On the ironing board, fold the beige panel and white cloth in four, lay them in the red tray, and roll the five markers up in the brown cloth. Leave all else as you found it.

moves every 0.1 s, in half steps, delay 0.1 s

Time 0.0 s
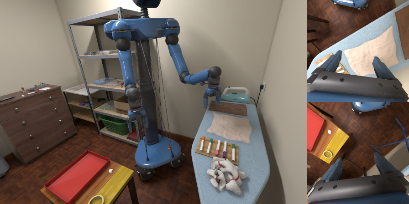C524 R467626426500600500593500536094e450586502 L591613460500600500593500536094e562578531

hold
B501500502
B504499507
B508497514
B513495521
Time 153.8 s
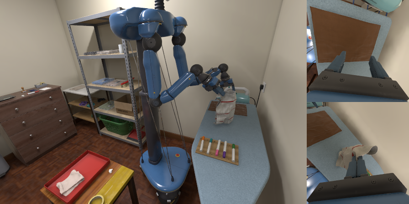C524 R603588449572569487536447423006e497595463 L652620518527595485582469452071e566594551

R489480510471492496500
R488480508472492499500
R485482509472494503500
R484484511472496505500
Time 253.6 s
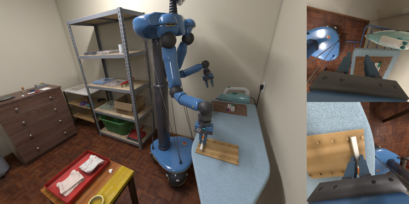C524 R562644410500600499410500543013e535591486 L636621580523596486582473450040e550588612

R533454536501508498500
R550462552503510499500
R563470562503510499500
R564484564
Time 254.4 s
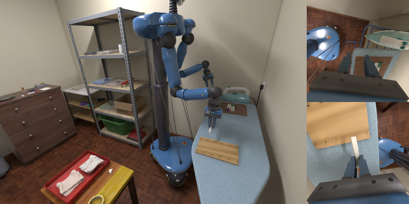C524 R584635433500600500414500550013e536593495 L636621580523596486582473450040e550588612

R558500562
R558500562
R558500562
R560498563
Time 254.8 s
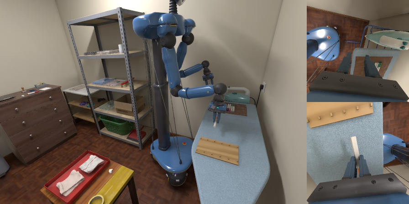C524 R597635446500600499414500550013e538593498 L636621580524596486582472450040e550588612

R560498563
R558500562
R558500562
R560498563
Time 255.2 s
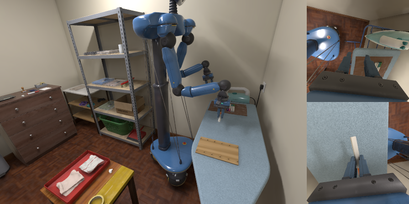C524 R610635460500600500414500550013e542593500 L636621580524596486582472450040e550588612

R559498565
R559500565
R559500565
R557500564
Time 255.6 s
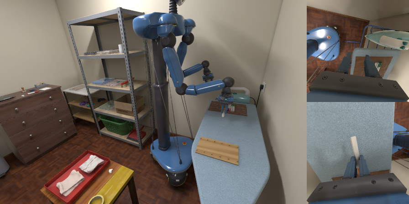C524 R624635477500600499414500550013e550591502 L636621580524596486582472450040e550588612

R557498564
R556498563
R556498563
R556498563
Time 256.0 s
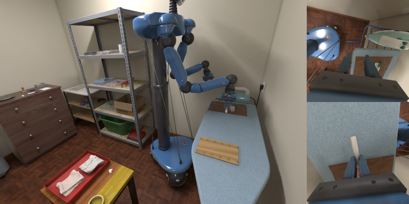C524 R635635489500600500414500550013e557589503 L636621580524596486582472450040e550588612

R556500563
R554502562
R554506562
R552518562
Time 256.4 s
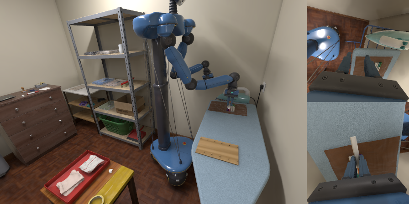C524 R648636503500600500414500550013e567585507 L636621580524596486582472450040e550588612

R549528558
R539524547
R528516532
R513508514
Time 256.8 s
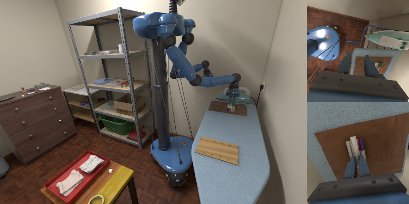C524 R658641515500600500414500550013e578578512 L636621580523596486582472450040e550588612

R502502505
hold
hold
hold
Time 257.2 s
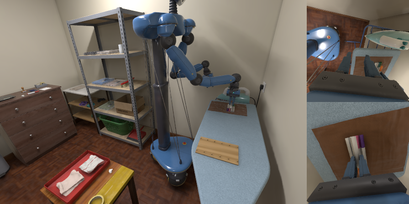C524 R658641516500600500414500550013e578578512 L636621580524596486582472450040e550588612

hold
R500506500
R500512500
R502516501
R502520501
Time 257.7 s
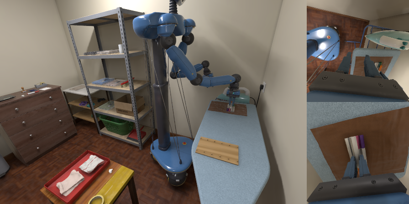C524 R658643516500600500414500550013e578578512 L636621580523596486582472450040e550588612

R501518503
R501512503
R500506500
hold
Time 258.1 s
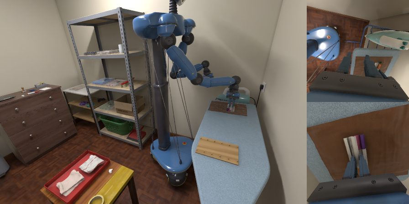C524 R659647516500600500414500550013e579577512 L636621580523596486582472450040e550588612

hold
hold
R500498500500500500510
R500498500500500500506
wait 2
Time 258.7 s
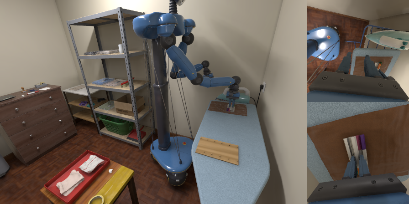C524 R658647516500600500414500550013e579577512 L636621580523596486582472450040e550588612

hold
hold
hold
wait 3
R500484500 L493502482503498503497
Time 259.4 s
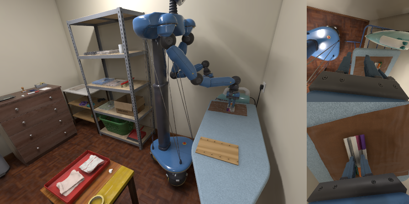C524 R658647516500600500414500550019e579577512 L636621580523596486582472450040e550588612

R500466500 L486506461504498506495
R501460498 L488508447505498509500
R501462494500500500503 L496512439506498511500
R502468479 L513514434506498511500
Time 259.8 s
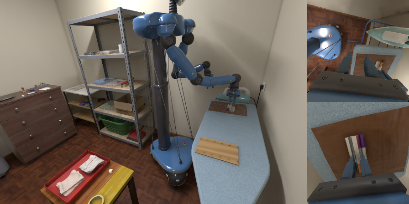C524 R658641516500600500414500550019e579578512 L634622573520597489584477450035e556590616

R504476465502500501504 L531516433504500511496
R506482455 L546516433505500509500
R507486453 L554514434503500508500
R508490456 L558512440503500508500
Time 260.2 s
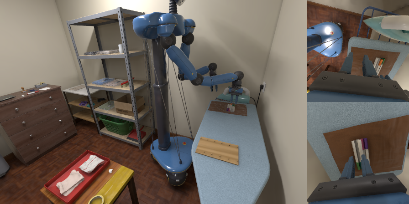C524 R660635508500600501414500550023e580577508 L642626556512599494586487450031e578595605

R508492462 L558512446503500508496
R508494466 L560510452502500505500
R509496469 L560508456503500503500
R508496471 L563508455503500503500
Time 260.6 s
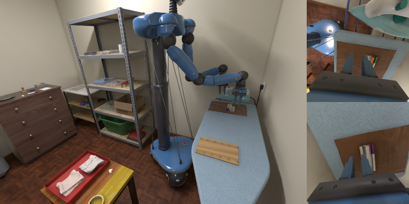C524 R661633500500600501414500550023e582575505 L655629545506600496586493450027e593594593

R510498472 L564510453502500505497
R512498472 L563508455502500505500
R512498472 L564508458503500503500
R513500475 L566508459503500503500
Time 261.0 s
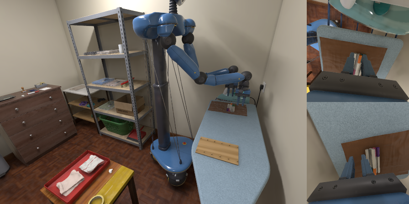C524 R664633493500600501414500550023e585573502 L669631535502600499587497450024e607589582

R515500476499500502500 L566508459501500503500
R517502477 L566508459501500503500
R518502479 L562510461501500503500
R513502484502500501500 L550506469501500503500
